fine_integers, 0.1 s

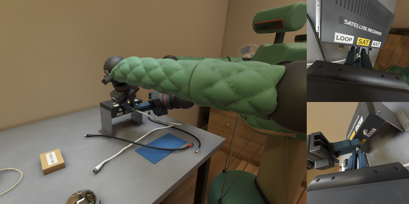R 727 323 126, 94 -9 -32, -32 -52 -79, 6. L 761 309 125, -9 -48 -87, -55 -71 45, 19. Camera 581 975 383, 11 -94 -32, -99 -12 2
72740,32318,12640,-18905,11388,-14381,629,76052,30915,12523,25113,-7878,766,1872

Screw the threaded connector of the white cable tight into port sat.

72891,32189,12676,-18877,11406,-14412,0,76120,31025,12397,21342,-6065,-1075,1872
